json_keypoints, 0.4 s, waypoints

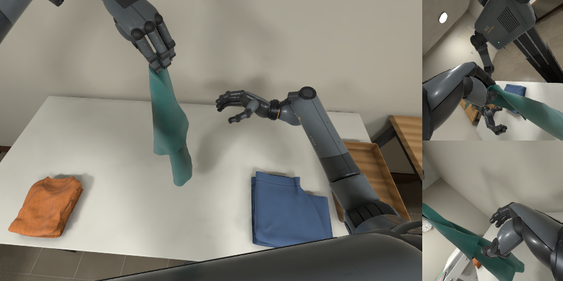R 542 -125 1191, -31 95 -8, 95 31 0, 60, tips 16 8 123, 27 84 124, 6 85 124, -16 85 121. L 503 44 1404, -8 -27 -96, 83 52 -22, 0, tips 16 -43 121, 24 -56 124, 6 -56 124, -13 -51 121. Base. Head -9 56. Camera 121 -11 1670, 55 -9 -83, -16 -99 0
{"right": {"points": [579.1, -238.9, 1200.5, 503.8, -137.8, 1190.8, 579.3, -112.8, 1190.6], "thumb": [16.4, 8.4, 123.5], "index": [27.0, 84.4, 124.3], "middle": [5.6, 84.6, 124.3], "ring": [-16.0, 85.0, 120.8]}, "left": {"points": [513.2, 75.5, 1519.1, 511.5, 48.7, 1401.7, 495.0, 38.3, 1406.0], "thumb": [15.6, -43.4, 121.3], "index": [24.3, -55.6, 123.6], "middle": [5.6, -56.0, 123.9], "ring": [-13.0, -51.4, 120.9]}, "base": [0.0, 0.0, 0.000], "head": [-0.157, 0.979]}

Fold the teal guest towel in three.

{"right": {"points": [596.4, -222.3, 1200.4, 513.6, -128.2, 1190.7, 582.4, -97.7, 1190.7], "thumb": [16.4, 10.4, 123.5], "index": [27.0, 82.3, 124.3], "middle": [5.6, 82.6, 124.3], "ring": [-15.9, 82.4, 120.8]}, "left": {"points": [513.3, 75.4, 1519.5, 511.6, 48.6, 1402.1, 495.1, 38.2, 1406.4], "thumb": [21.3, -69.5, 107.2], "index": [23.4, -38.9, 115.9], "middle": [5.6, -46.8, 119.7], "ring": [-13.0, -51.3, 120.9]}, "head": [-0.156, 0.977]}
